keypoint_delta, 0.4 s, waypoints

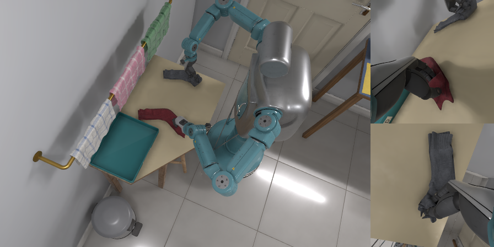R 192 1382 881, 54 57 -62, -37 82 43, 0, tips 15 34 125, 21 49 125, 5 48 125. L 109 1395 581, -2 100 3, 65 4 -76, 30, tips 15 -27 124, 21 -73 125, 4 -71 125. Base. Camera 2213, 9 91 40, 100 -10 0

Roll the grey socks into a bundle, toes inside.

R487525515511459487515463482t502519494i499489495m500495497 L500500500503501497497500503t500501500i500500500m500500500
